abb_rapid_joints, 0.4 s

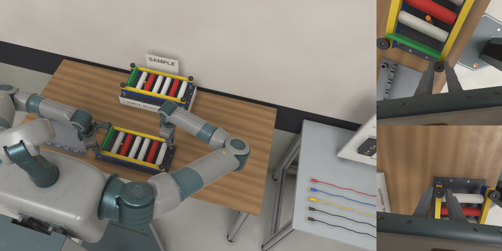R joints 64 39 -86 109 67 -85 -15, 533 -178 894, 0 0 -100, -100 8 0, 34. L joints 62 40 -94 133 59 -89 37, 386 151 894, 0 0 -100, -84 -54 0, 26. Torso joints 829. Base. Camera -145 -449 2235, 50 14 -86, 28 -96 1
T_ROB_R: MoveAbsJ [64.4,39.0,-85.8,109.4,67.3,-85.4,-14.7], vmax, fine, tool0;
T_ROB_R: g_MoveTo 34.0;
T_ROB_L: MoveAbsJ [61.7,39.5,-93.6,132.6,59.3,-89.4,36.9], vmax, fine, tool0;
T_ROB_L: g_MoveTo 26.4;
Set_torso [829.1];
Set_base [0.0,0.0,0.0];

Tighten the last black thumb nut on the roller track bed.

T_ROB_R: MoveAbsJ [69.4,39.0,-92.5,109.3,69.6,-81.1,-65.1], vmax, fine, tool0;
T_ROB_L: MoveAbsJ [68.6,38.7,-101.8,132.6,60.3,-83.9,-6.8], vmax, fine, tool0;
T_ROB_L: g_MoveTo 0.0;
Set_base [0.1,-0.1,0.0];
